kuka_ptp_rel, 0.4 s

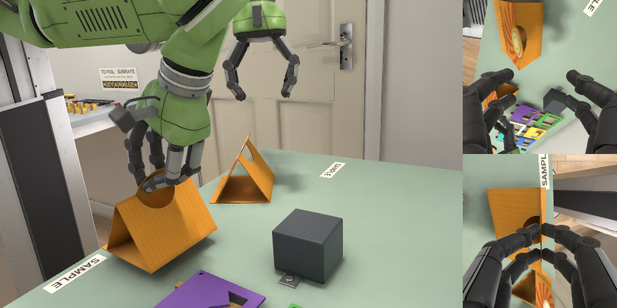R joints 8 -30 84 35 113 165 -58, 339 -203 924, -46 19 -87, -80 34 50, 0, tips 18 -5 147, 18 8 147, -18 8 146, -18 -5 146. L joints -18 -11 47 84 131 150 -31, 449 21 997, 3 -24 -97, 99 12 0, 64, tips 18 40 147, 18 -40 147, -18 -40 146, -18 40 146. Torso joints 811. Base. Camera 584 -640 1114, -28 90 -32, 96 26 -9

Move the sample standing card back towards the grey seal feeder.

R: PTP_REL {A1 -5.58, A2 13.98, A3 -5.78, A4 -8.89, A5 8.84, A6 -6.42, A7 12.02}
L: PTP_REL {A1 -0.03, A2 -0.16, A3 0.71, A4 -0.29, A5 -0.52, A6 0.64, A7 -0.45}
L: GRIP(64.0)
SET_torso({t1 -2.7})
